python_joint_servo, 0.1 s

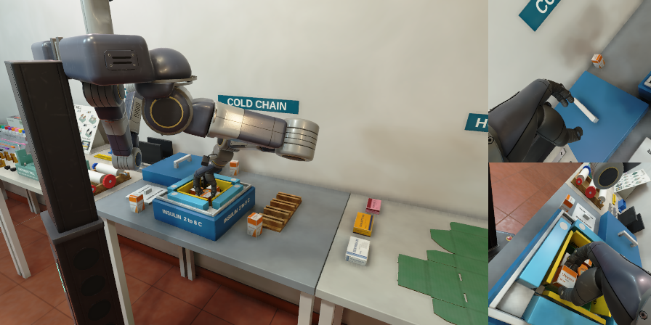R joints 34 73 -113 107 85 -46 -37, 305 -5 106, 3 -7 -100, -29 95 -7, 35, tips 15 21 125, 23 70 126, 6 71 125, -10 43 55, -22 42 51. L joints 53 27 -8 119 32 -113 -24, 383 390 252, 0 0 -100, -100 0 0, 48, tips 15 -15 124, 23 -78 125, 6 -78 125, -10 -40 66, -21 -39 60. Torso joints 707. Base. Camera -213 -775 589, 63 69 -36, 74 -68 0
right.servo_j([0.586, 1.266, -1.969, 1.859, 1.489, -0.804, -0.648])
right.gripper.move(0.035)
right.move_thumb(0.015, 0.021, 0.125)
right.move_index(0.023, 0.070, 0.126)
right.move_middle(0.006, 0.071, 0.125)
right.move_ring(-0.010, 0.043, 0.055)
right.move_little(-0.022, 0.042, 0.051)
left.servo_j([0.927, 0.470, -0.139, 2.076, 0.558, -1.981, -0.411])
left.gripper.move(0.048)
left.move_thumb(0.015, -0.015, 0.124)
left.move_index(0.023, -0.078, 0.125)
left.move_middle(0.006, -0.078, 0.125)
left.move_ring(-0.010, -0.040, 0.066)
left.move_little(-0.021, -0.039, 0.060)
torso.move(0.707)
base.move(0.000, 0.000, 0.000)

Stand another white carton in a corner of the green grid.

right.servo_j([0.584, 1.273, -1.961, 1.866, 1.492, -0.812, -0.641])
right.gripper.move(0.038)
right.move_thumb(0.014, 0.018, 0.125)
right.move_index(0.023, 0.073, 0.126)
right.move_middle(0.006, 0.074, 0.125)
right.move_ring(-0.010, 0.044, 0.055)
right.move_little(-0.021, 0.041, 0.051)
left.move_thumb(0.015, -0.014, 0.124)
left.move_index(0.023, -0.079, 0.125)
left.move_middle(0.007, -0.078, 0.125)
left.move_ring(-0.010, -0.040, 0.067)
left.move_little(-0.021, -0.039, 0.059)
